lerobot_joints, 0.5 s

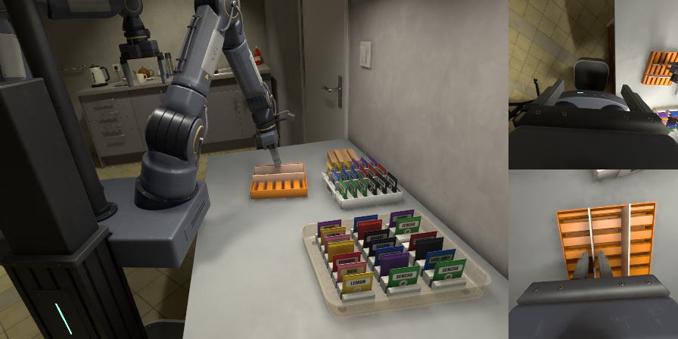R joints 1 33 -31 113 -30 28 87, 376 -410 69, -3 -21 -98, -100 -4 4, 18. L joints -42 23 1 83 -15 88 46, 378 -1 381, 0 0 -100, 0 -100 0, 110. Torso joints 565. Base. Camera -605 -508 500, 89 17 -41, 13 -99 -11
{"right_j1.pos": 1.3, "right_j2.pos": 32.8, "right_j3.pos": -30.7, "right_j4.pos": 113.0, "right_j5.pos": -29.7, "right_j6.pos": 28.1, "right_j7.pos": 87.0, "right_grip.pos": 16, "left_j1.pos": -42.1, "left_j2.pos": 23.3, "left_j3.pos": 1.4, "left_j4.pos": 83.4, "left_j5.pos": -15.0, "left_j6.pos": 87.6, "left_j7.pos": 46.0, "left_grip.pos": 100, "t1.pos": 565.1, "forward.pos": 0.0, "left.pos": 0.0, "turn_left.pos": 0.0}

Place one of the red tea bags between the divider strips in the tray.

{"right_j1.pos": 10.9, "right_j2.pos": 17.7, "right_j3.pos": -31.2, "right_j4.pos": 118.7, "right_j5.pos": -29.0, "right_j6.pos": 30.6, "right_j7.pos": 69.3, "right_grip.pos": 16, "left_j1.pos": -42.1, "left_j2.pos": 23.3, "left_j3.pos": 1.4, "left_j4.pos": 83.4, "left_j5.pos": -15.0, "left_j6.pos": 87.6, "left_j7.pos": 46.0, "left_grip.pos": 100, "t1.pos": 565.0, "forward.pos": 0.0, "left.pos": 0.0, "turn_left.pos": 0.0}
